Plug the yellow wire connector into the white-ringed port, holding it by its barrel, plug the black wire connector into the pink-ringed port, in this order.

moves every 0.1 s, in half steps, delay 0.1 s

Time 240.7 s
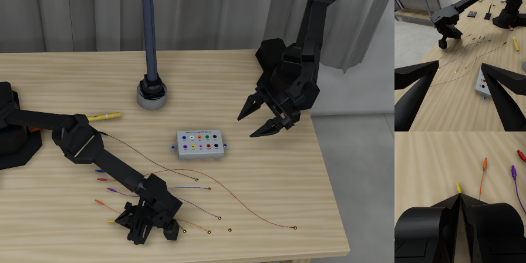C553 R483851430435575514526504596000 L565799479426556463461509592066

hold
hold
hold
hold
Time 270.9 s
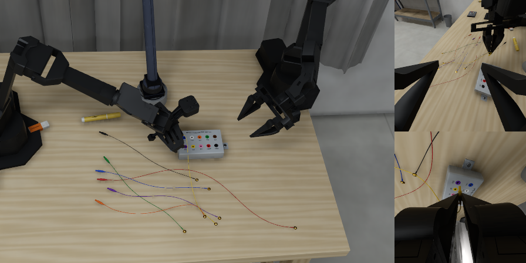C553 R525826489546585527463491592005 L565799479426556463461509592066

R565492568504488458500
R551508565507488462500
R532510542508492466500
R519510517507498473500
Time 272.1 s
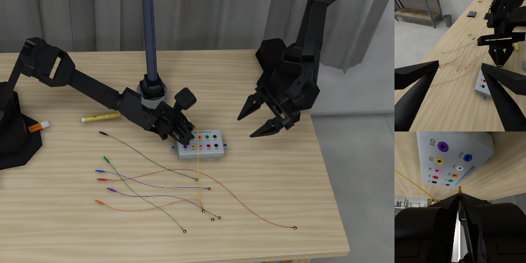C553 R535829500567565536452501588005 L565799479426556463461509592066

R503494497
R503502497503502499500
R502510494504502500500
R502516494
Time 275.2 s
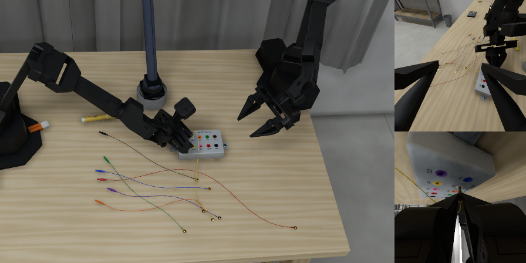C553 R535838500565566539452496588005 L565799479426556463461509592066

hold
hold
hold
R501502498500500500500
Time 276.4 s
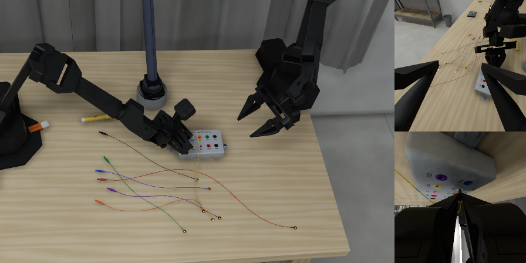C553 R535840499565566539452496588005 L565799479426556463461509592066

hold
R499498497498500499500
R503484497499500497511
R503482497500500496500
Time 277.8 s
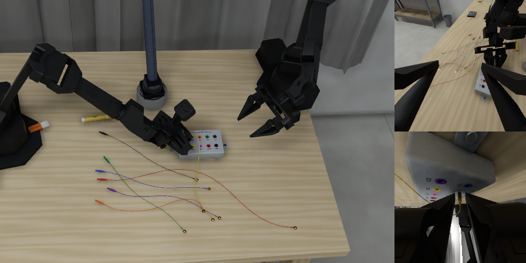C553 R533840499564567538452495588016 L565799479426556463461509592066

R459412483506508496500
R448408485511508500500
R439412490515508506500
R426422495526510520500
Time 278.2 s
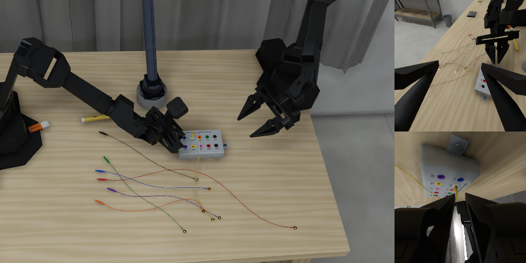C553 R525831497564567539457488590016 L565799479426556463461509592066

R418432500535512534500
R411444506537514546500
R409456510533512555503
R408464511525512560500
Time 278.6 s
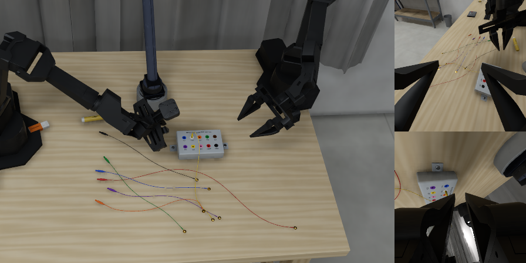C553 R512826498549572549473459587017 L565799479426556463461509592066

R410470512519512564503
R419474512510514563500
R428478511502514564500
R432486513495512563500
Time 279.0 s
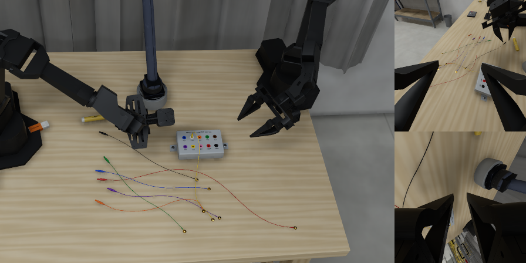C553 R497826500522581554502445583020 L565799479426556463461509592066

R435492516488510564503
R440500514484510565500
R445512512479510565500
R450522511473510565500
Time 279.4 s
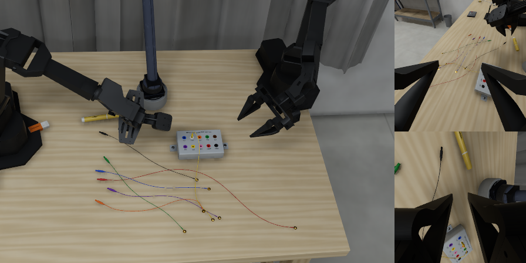C553 R486827503493588547529456585023 L565799479426556463461509592066

R452526510468510565503
R454530511465508563500
R457534510464506561500
R463538511471502549500
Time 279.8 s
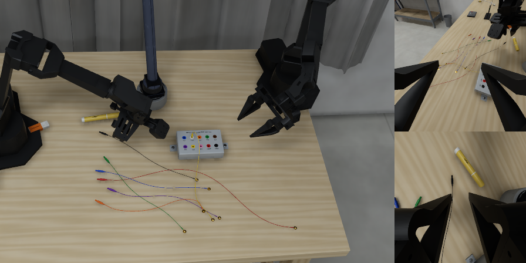C553 R477833504462586533547487587026 L565799479426556463461509592066

R472538510481498535500
R484526506491496520500
hold
hold
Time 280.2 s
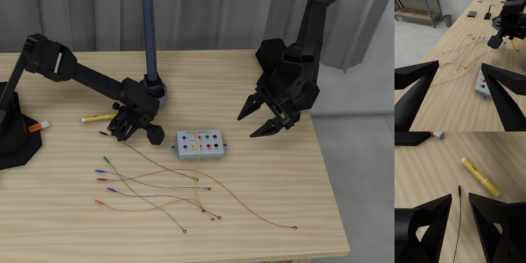C553 R473839506447581526547502588026 L565799479426556463461509592066

hold
R504500502499500497491
R498508504
R489520506498500499500
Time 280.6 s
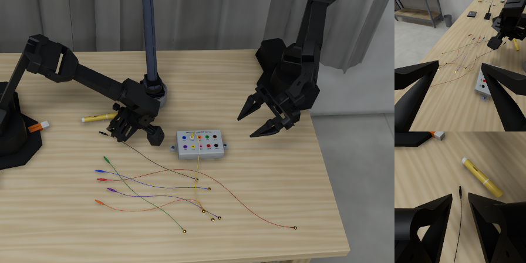C553 R473840506447581526547502588017 L565799479426556463461509592066

R481532509499500502500
R478540510
R481542509501498503500
R485540509
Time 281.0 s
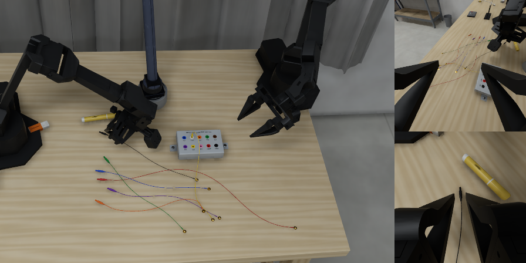C553 R470846507446580525547504588017 L565799479426556463461509592066

R490534509
R493526506500500500500
R498518506
R498512504
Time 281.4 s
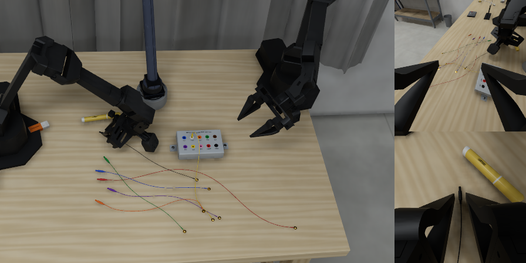C553 R468851507445580525546504589017 L565799479426556463461509592066

R500508504
hold
hold
R500506504500500500483
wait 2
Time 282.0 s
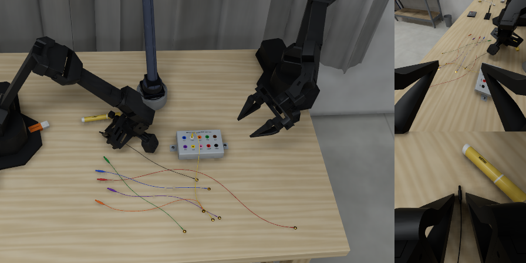C553 R468851507445580525546504588012 L565799479426556463461509592066

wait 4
R500506504
hold
hold
R506480500499498497500
R516456498501496492500
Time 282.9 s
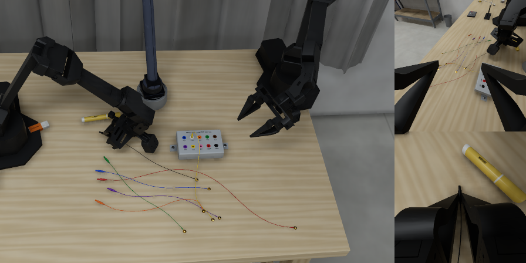C553 R468851507445579526547504588005 L565799479426556463461509592066

R535432489502486475500
R562416481506476450500
R583414472506468433500
R596422467507468427500
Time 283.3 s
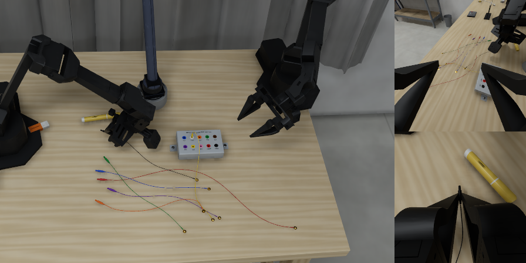C553 R472845506452585523538497592005 L565799479426556463461509592066

R606432464505468426500
R614436461506468424500
R624440459506468424500
R631440457506468424500
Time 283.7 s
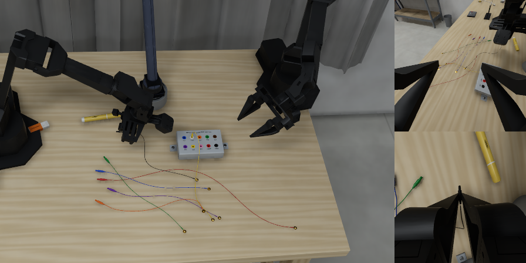C553 R487838500482596520515483597005 L565799479426556463461509592066

R635444457506468424500
R639446458506468422500
R637454462508468425500
R634464465509470428500
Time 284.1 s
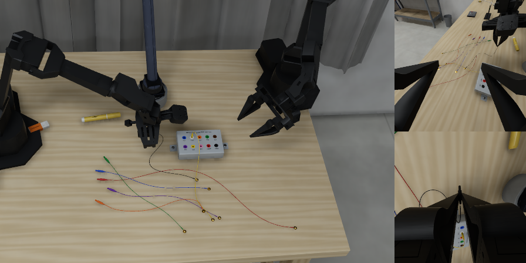C553 R506832494516596523486479597005 L565799479426556463461509592066

R627476471508470430500
R621480479510472430500
R616482486510472430500
R609484494511474433500
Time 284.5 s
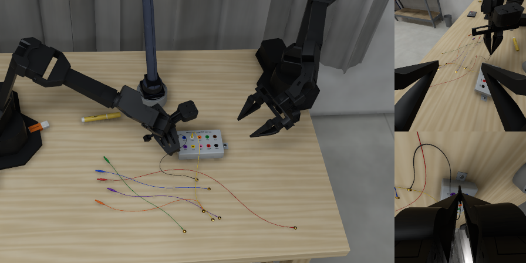C553 R525831490544583534459485590005 L565799479426556463461509592066

R595486501509480443500
R579488507507486457500
R561488510507494473500
R544486510
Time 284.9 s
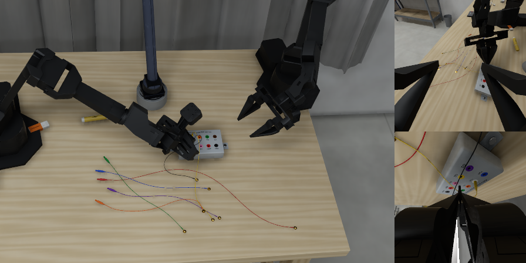C553 R538832490560567544444496583005 L565799479426556463461509592066

R529484508
hold
hold
hold
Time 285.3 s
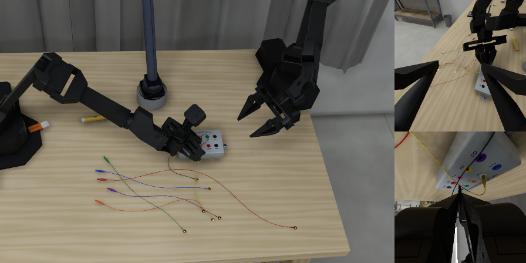C553 R541832491561565545444496583005 L565799479426556463461509592066

hold
hold
R511486500
R510492502501500498500
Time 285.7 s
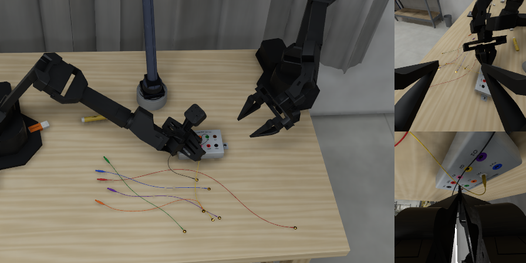C553 R541832491562565545444496583005 L565799479426556463461509592066

R510498502
R510498502
R511494505
R513488505500500496500
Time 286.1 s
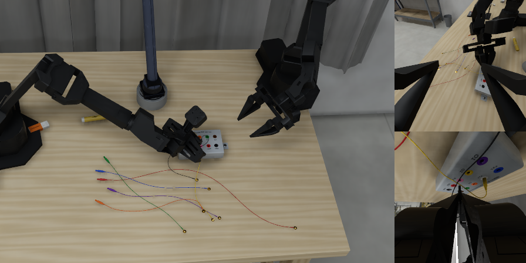C553 R541835491561565545444495583005 L565799479426556463461509592066

R517484507
hold
R516482504
hold
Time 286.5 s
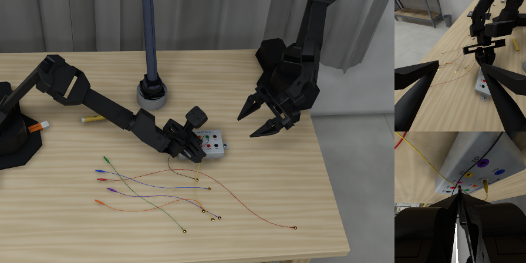C553 R542835492561565545444494583005 L565799479426556463461509592066

hold
hold
hold
hold
hold
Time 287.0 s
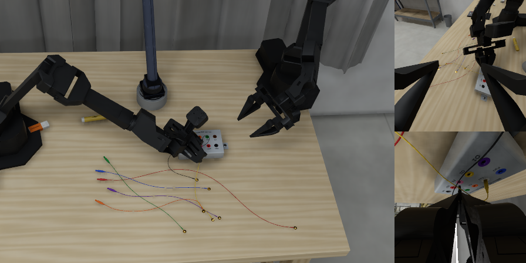C553 R542836492561565545444495583005 L565799479426556463461509592066

R510482502
R508484501
R508486501
hold
R508490501
R507490503499500497500
hold
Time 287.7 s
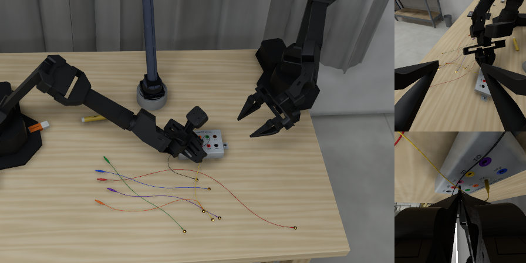C553 R543836492561565545444495583005 L565799479426556463461509592066

hold
R508486501
hold
hold
hold
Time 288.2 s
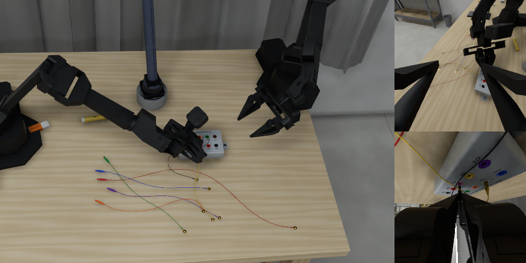C553 R542836492560566545444495583005 L565799479426556463461509592066

hold
hold
hold
hold
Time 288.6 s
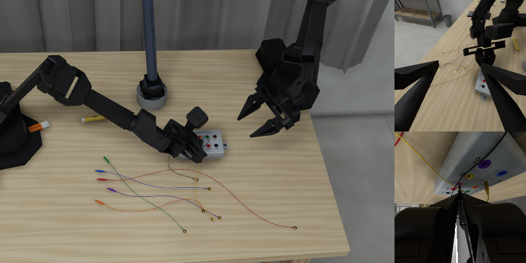C553 R542836492560566545444495583005 L565799479426556463461509592066

hold
hold
R506484500
R506484500501502498500
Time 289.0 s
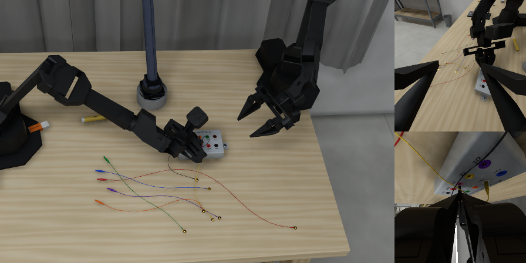C553 R542836492560566545444495583005 L565799479426556463461509592066

R506486500
hold
R506486500499500497500
hold
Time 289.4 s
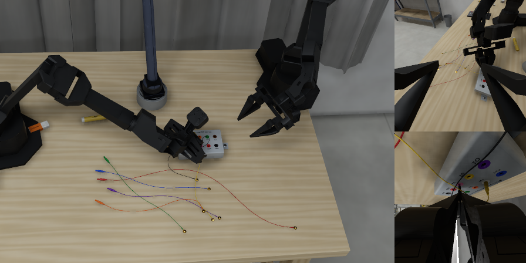C553 R542837492560566545445494583005 L565799479426556463461509592066

hold
hold
hold
R507484503
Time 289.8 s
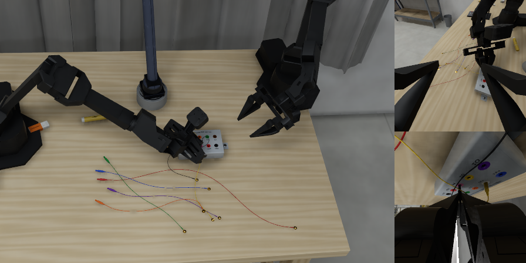C553 R542837492560566545445494583005 L565799479426556463461509592066

R507486505499500497500
hold
hold
hold
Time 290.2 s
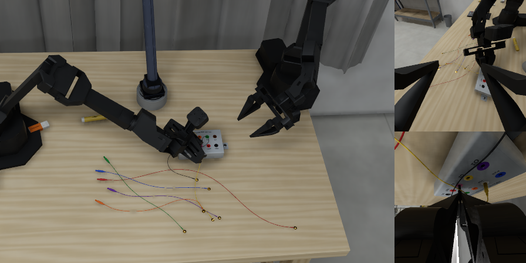C553 R542837492560567545445494583005 L565799479426556463461509592066

hold
hold
hold
R507482499
hold
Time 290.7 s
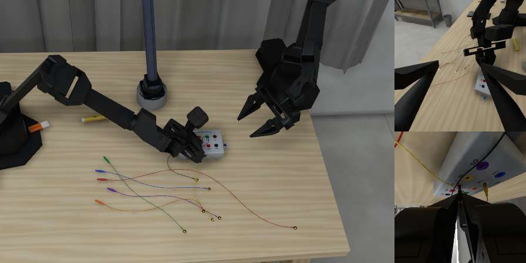C553 R542837493560567545445494583005 L565799479426556463461509592066

hold
R508480497497500497500
hold
hold
hold
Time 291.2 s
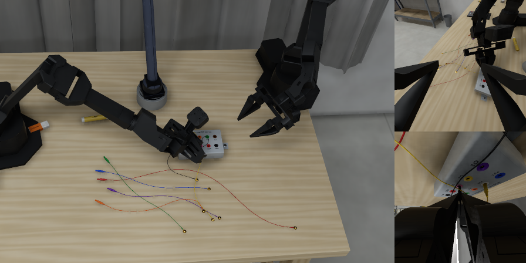C553 R542837492559567544445494583005 L565799479426556463461509592066

R509482499
hold
R509484499
hold
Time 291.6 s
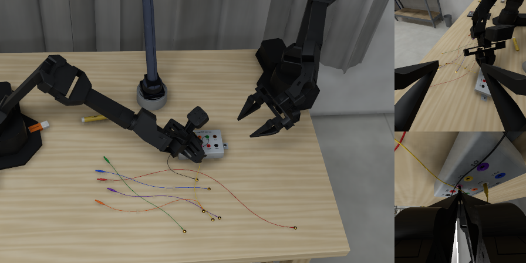C553 R542837492559568544445494583005 L565799479426556463461509592066

hold
R509486499
hold
hold
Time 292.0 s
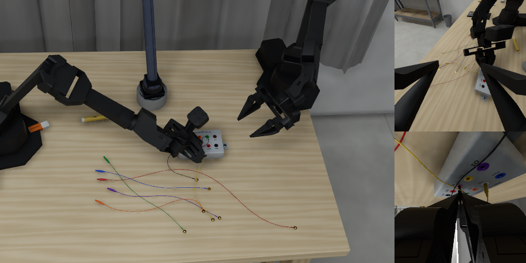C553 R542837492559567544445494583005 L565799479426556463461509592066

hold
R509486499
hold
R511488500
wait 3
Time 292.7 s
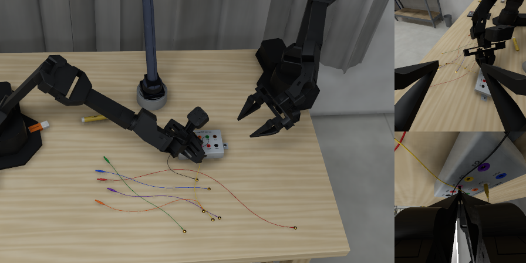C553 R542837492559567544445494583005 L565799479426556463461509592066

hold
R507494499
R503502499499500497500
R499510497498500499500
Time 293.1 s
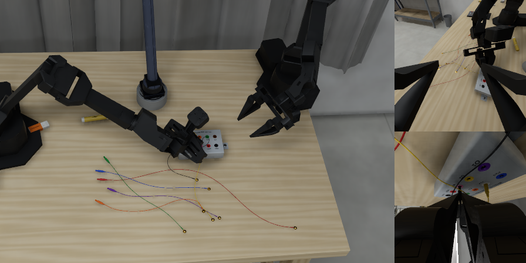C553 R542837492559567544444495583005 L565799479426556463461509592066

R495516496499500502500
R493518495498500504500
R493520495
R493520495
hold
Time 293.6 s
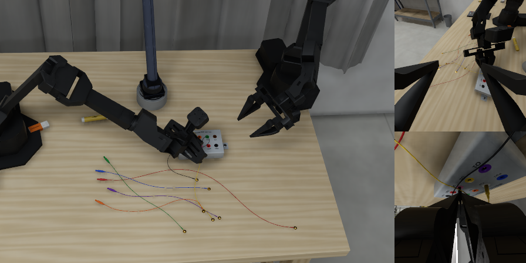C553 R542838492560567544444495583004 L565799479426556463461509592066

hold
R492518494
R489516495498498504500
R487512495
